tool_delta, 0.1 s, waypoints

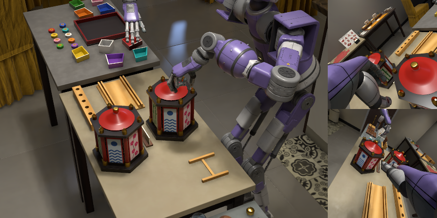R -148 1046 1890, 0 100 0, 7 0 -100, 29, tips 55 104 75, 26 143 97, 4 153 102, -17 144 98. L 50 1042 1467, -1 100 0, 100 1 9, 37, tips 15 -21 125, 24 -73 126, 6 -73 125, -10 -41 66. Base. Camera 1270, -1 61 79, 100 2 0

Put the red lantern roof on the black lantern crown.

R500500501500500500500t500500500m500500500r500500500 L467509502499501518499t500500500i500500500m500501500r500500500 B501500500
